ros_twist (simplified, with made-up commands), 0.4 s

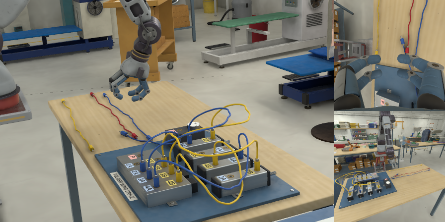R 599 45 153, -34 26 -90, 94 9 -33, 32, tips 18 -24 131, 18 24 131, -18 24 130, -18 -24 131. Base. Camera 151 -1615 661, 32 89 -31, 93 -36 -7

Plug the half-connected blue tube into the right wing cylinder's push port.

twist: {linear: {x: 0.009, y: 0.091, z: -0.151}, angular: {x: 0.84, y: -0.30, z: 0.13}}
gripper: {position: 0.032}
thumb: {thumb_x: 0.000, thumb_y: 0.000, thumb_z: 0.000}
index: {index_x: 0.000, index_y: 0.000, index_z: 0.000}
middle: {middle_x: 0.000, middle_y: 0.000, middle_z: 0.000}
ring: {ring_x: 0.000, ring_y: 0.000, ring_z: 0.000}
cmd_vel: {linear: {x: 0.000, y: 0.000}, angular: {z: 0.000}}
